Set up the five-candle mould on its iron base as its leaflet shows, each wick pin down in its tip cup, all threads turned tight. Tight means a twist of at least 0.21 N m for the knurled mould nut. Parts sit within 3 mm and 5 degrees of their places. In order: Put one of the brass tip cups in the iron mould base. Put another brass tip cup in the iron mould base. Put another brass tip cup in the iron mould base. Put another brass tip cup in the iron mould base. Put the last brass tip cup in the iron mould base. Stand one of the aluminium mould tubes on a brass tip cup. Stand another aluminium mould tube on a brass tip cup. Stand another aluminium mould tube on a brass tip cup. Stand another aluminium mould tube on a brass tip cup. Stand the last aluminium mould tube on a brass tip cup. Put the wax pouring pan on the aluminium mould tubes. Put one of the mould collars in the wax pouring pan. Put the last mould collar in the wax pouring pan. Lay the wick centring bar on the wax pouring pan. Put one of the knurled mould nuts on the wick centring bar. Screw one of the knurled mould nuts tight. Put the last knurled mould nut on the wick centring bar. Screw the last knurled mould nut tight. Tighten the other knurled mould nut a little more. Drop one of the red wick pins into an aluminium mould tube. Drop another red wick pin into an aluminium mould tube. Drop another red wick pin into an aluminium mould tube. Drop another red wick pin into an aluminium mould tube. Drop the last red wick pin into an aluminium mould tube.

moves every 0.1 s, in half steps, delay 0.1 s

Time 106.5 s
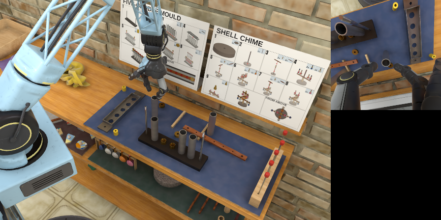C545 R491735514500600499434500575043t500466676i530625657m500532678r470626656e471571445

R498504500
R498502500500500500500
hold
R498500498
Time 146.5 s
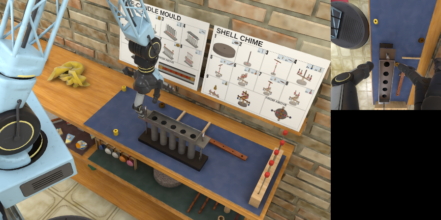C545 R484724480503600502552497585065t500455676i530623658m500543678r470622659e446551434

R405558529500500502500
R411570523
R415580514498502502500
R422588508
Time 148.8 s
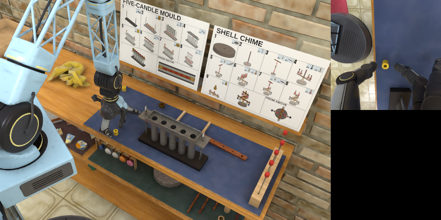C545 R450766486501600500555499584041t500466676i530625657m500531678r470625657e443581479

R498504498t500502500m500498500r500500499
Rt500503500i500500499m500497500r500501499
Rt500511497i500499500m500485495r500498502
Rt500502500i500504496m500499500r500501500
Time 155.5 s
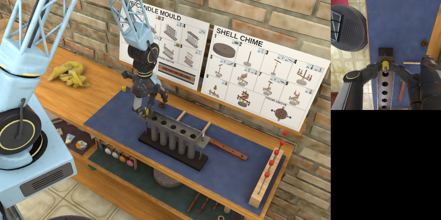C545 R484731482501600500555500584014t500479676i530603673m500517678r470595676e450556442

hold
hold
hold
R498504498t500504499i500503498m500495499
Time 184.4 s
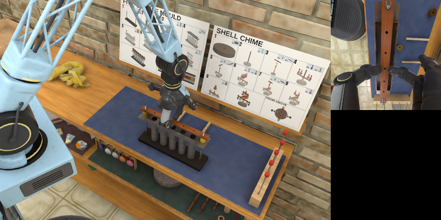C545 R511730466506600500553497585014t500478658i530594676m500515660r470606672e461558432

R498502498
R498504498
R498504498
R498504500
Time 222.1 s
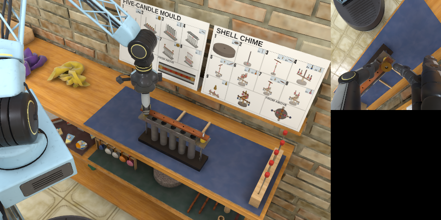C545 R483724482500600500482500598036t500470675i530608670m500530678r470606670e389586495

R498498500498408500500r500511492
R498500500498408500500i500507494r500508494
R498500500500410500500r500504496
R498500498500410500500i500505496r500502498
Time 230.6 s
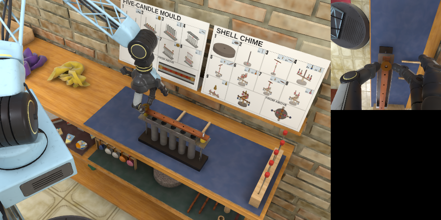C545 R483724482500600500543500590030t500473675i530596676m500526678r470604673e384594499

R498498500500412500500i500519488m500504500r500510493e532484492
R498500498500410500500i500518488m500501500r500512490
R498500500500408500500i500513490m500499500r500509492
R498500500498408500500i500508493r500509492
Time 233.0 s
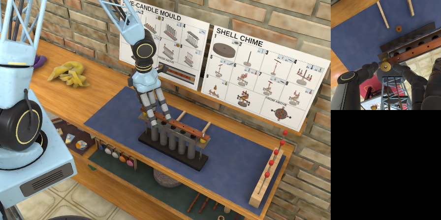C545 R483724482501600500558499418038t500468675i530625657m500530678r470625657e424555459

R496502500500472500500e511516519
R498502498
R498500498500500500500
hold
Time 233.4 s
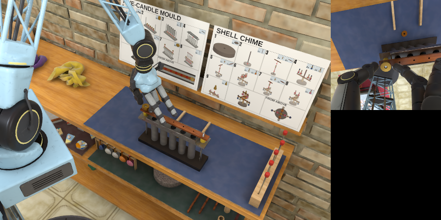C545 R483724482500600500572500431038t500468675i530625657m500530678r470625657e424555459

Rm500499500
Rt500503500m500496500
Rt500507500m500492500
Rt500510500m500490500
Rt500511500m500494500
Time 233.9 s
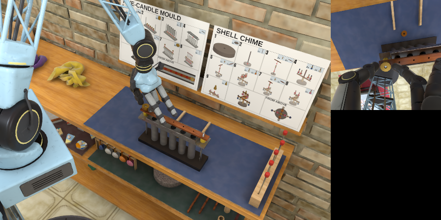C545 R483724482500600500572499431030t500472675i530625657m500525678r470625657e424555459

Rt500499500m500499499
R498502498t500502499i500498501m500492497r500497503
Rt500506497i500494505m500485494r500493506
Rt500510496i500492506m500482493r500493506
R496500500500518500500i500492506m500484494r500492506
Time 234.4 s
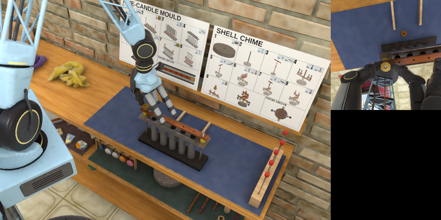C545 R483724482500600500572500430025t500474676i530622659m500522678r470623659e424555459

R498500500500542500500t500511496i500492506m500483494r500492506
R498502498500572500500t500510497i500492505r500492506
R498502498502594500500i500492505r500492505
R498500498502604500500i500492505r500492505
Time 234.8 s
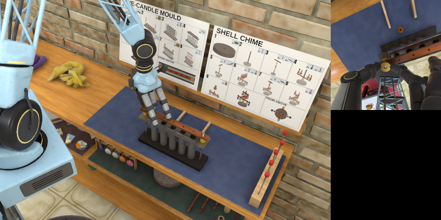C545 R483724482500600500550500413023t500475675i530613666m500521677r470613666e422557462

R498500500500604500500i500492505r500492505
R498502500500604500500i500492505r500492505
R498502500500604498500i500492504r500492504
R498502498500602498500i500491504r500495502
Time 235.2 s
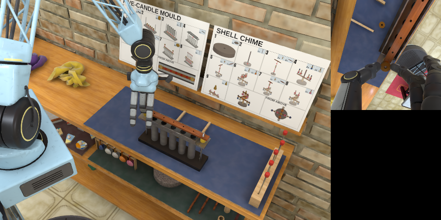C545 R483724482500600500477500403023t500475675i530603672m500522677r470604672e414561469

R498502500500598500500
R498502500502598500500r500496501
R500502498502598500500
R500502498500598500500
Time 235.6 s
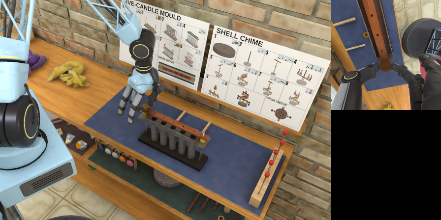C545 R483724482500600500418500442023t500475675i530595676m500522677r470598675e405567478

R500504500500596500500
R500504500500594498500
R500502498500594498500
R500504498500594500500
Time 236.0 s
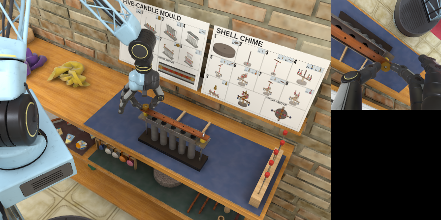C545 R483724482500600500400500508023t500476675i530595676m500522677r470595676e398574485

R500504498502594500500e486558547
R502504498502592500500
R500504496500590498500
R502504496500590500500
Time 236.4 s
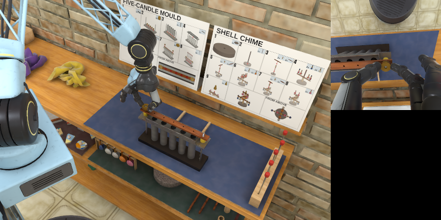C545 R483724482500600500427500569023t500476675i530595676m500522677r470595676e391582492

R502504496500590500500
R502504496500590500500
R500504496500590500500
R500504496500590498500e498556532
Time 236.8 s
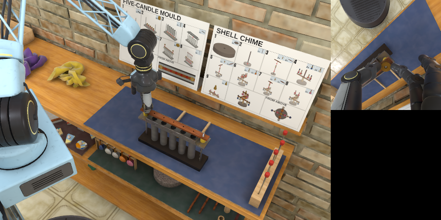C545 R483724482500600500484500599023t500476675i530595676m500522677r470595676e387589496

R502504494500588500500
R500504494500588500500
R500504494500586500500
R500504494500586500500e503550528
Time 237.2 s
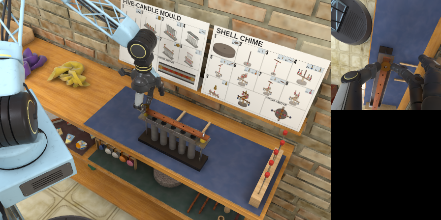C545 R483724482500600500539500592023t500476675i530595676m500522677r470595676e383596500

R500504494500572500500
R500504494500538500500
R500504494500512500500
hold
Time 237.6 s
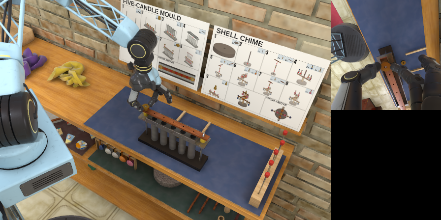C545 R483724482501600500582500558023t500476675i530595676m500521677r470595676e380602503

hold
R500504494500496500500t500505498m500491497
R500502494500490500500t500501500m500499500
R500502494500482500500t500499500m500501500
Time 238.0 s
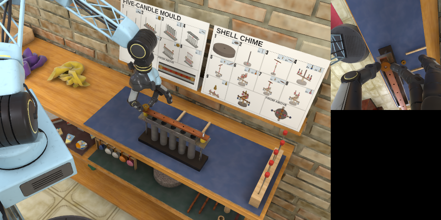C545 R483724482501600500582500557023t500476675i530595676m500521677r470595676e380602503

R500500494498470500500
R500500494498454500500t500499500m500501500
R498500496498432500500
R498502498500416500500t500496500i500502499m500504500r500502499
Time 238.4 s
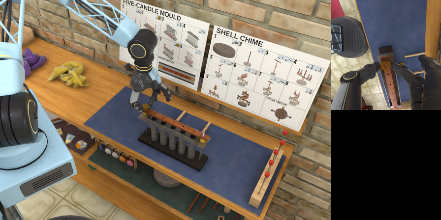C545 R483724482501600500569500573027t500473675i530595676m500524678r470595676e381600502

R496502498500410500500t500495500i500514493m500505500r500514493
R498500498500410500500i500517491m500506499r500517491e532484494
R498500498498412500500i500520488m500503500r500521488
R498500500498412500500i500515490m500501500r500515490
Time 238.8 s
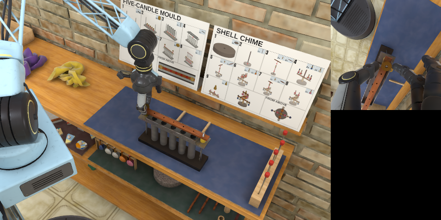C545 R483724482500600500513500599036t500470675i530605671m500529678r470605671e385593498

R498500500500412500500i500512491r500513490
R498500498500410500500i500509493
R498500498500412498500
R498500500498412498500
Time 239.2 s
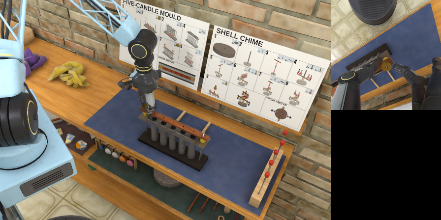C545 R483724482500600500451500587038t500469675i530621660m500530678r470622659e389585494

R498500500500410500500i500501499r500501499
R498500500500408500500r500501499
R500500498500408500500
R498498498498408498500
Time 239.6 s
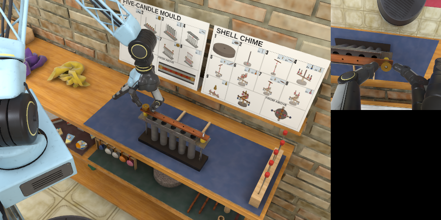C545 R483724482500600500412500548038t500469675i530624657m500530678r470624658e395578488

R498498500498406498500
R498500500500406500500
R498500500500404500500
R498500498500404500500
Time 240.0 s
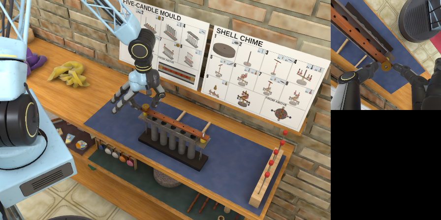C545 R483724482501600500404501474038t500469675i530625657m500530678r470624657e401570481

R496500500498404500500
R498500498498402500500
R500500500500400500500
R498500498500400500500
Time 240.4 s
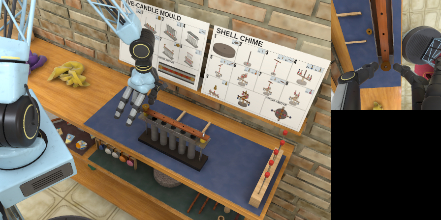C545 R483724482500600499436500423038t500469675i530625657m500530678r470624657e409564474

R498500498500398500500
R498500500500396500500
R498500500500394500500
R498500500500394498500
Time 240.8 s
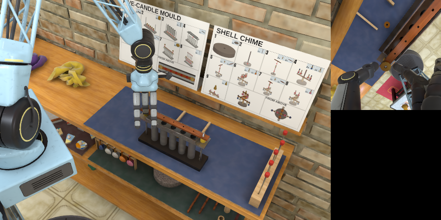C545 R483724482500600500515500401038t500469675i530625657m500530678r470624657e418558465

R496500498500392498500
R498500498498390500500e543500482
R500500498498390500500
R498500500500408500500
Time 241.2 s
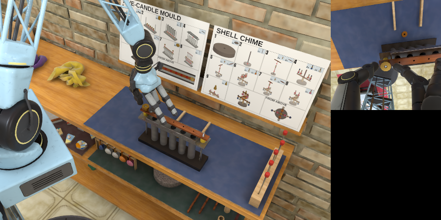C545 R483724481501600500580499440038t500469675i530625657m500530678r470624657e425555458

R496500500500436500500
R498502498500466500500
R498502500500488500500
hold
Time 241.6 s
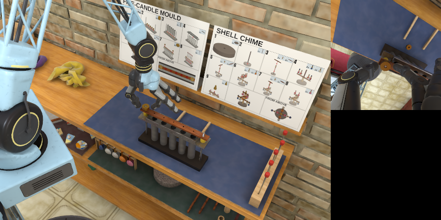C545 R483724482501600500599499485038t500469675i530625657m500530678r470624657e430554453

hold
hold
Rt500503500m500497500
Rt500506500m500493500
Rt500510500m500490500
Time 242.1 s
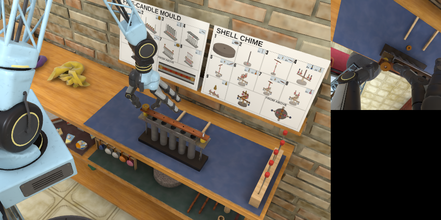C545 R483724482501600500599499487036t500469675i530625657m500529678r470624657e430554453

Rt500511500m500489500
Rt500502500i500499501m500496499r500499501
Rt500505498i500494505m500491496r500494505
Rt500509496i500493506m500485493r500493506
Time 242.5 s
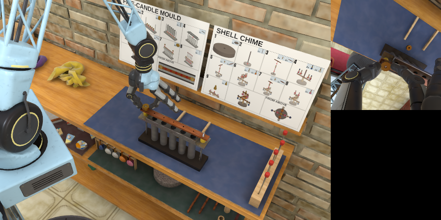C545 R483724482501600500599499487025t500475676i530624657m500523678r470624657e430554453

Rt500510496i500493506m500485494r500492506
R498500498500514500500t500512496i500492506m500483494r500492506
R498500498500536500500i500492506r500492506
R498500498500566500500i500492506r500492505
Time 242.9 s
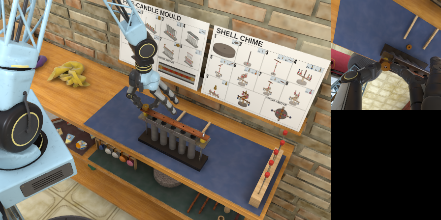C545 R483725482500600500598500480023t500475675i530615665m500521677r470615665e430554453

R498500498500592500500i500492505r500492505
R498502498502606500500i500492505r500492505
R498502498502610500500i500493504r500492505
R498500498500608500500i500493504r500492505
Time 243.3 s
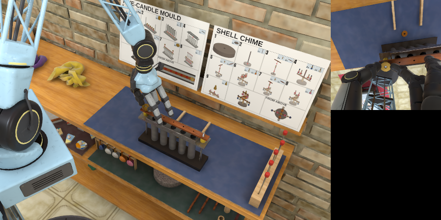C545 R483725482500600500565500424022t500476675i530606671m500521677r470605671e425556459

R498502498500606500500i500494503r500492504
R498502498500606498500
R498502498500606498500i500496502
R498502500500604500500i500496502r500497501
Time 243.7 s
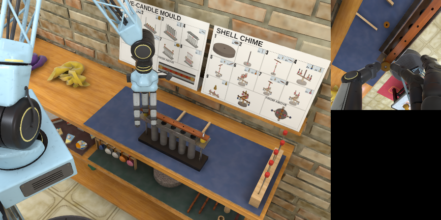C545 R483724482500600500503500400022t500476675i530600674m500521677r470597675e416559467

R498502498500600500500
R498502498502598500500
R498502498500598500500
R500502498500598500500e471554562
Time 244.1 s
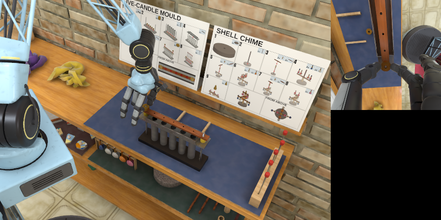C545 R483724482500600500429500430022t500476675i530596676m500521677r470594676e408564475

R500502498500596498500
R498504498500594498500
R500504498502594500500
R500504498502594500500
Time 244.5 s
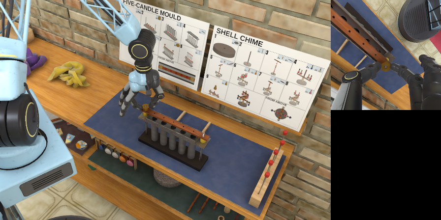C545 R483724482501600500400500491022t500476675i530596676m500522677r470594676e400572483

R500504498500592500500
R500504498500590500500
R500504498500592500500
R500504496500592498500
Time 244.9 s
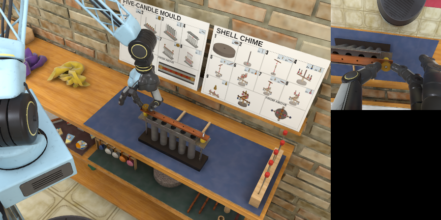C545 R483724482500600500412500548022t500476675i530596676m500522677r470594676e394579490

R500504496500592498500e488558541
R500504496500590500500
R500504496502590500500
R500504496502588500500
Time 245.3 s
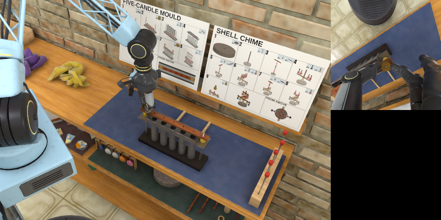C545 R483724482500600500467500594022t500477675i530596676m500522678r470594676e388587495

R500504496500588500500e498554534
R500504496500588500500
R500504496500588500500
R500504496500588500500
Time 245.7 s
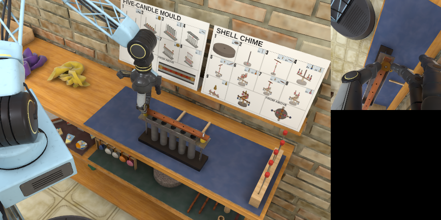C545 R483724482501600500530500595022t500476675i530596676m500522678r470594676e384595499

R502504496500584500500
R500504496500556500500
R500504494500524500500
hold
